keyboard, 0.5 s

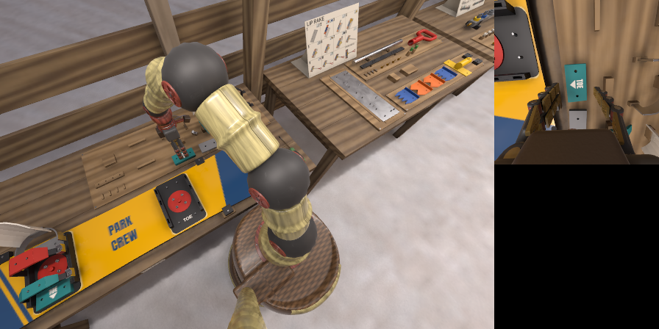R -311 779 508, 0 100 0, -50 0 87, 74. Base. Camera 864, 0 88 48, 100 -1 0

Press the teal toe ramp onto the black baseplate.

> f1 q1
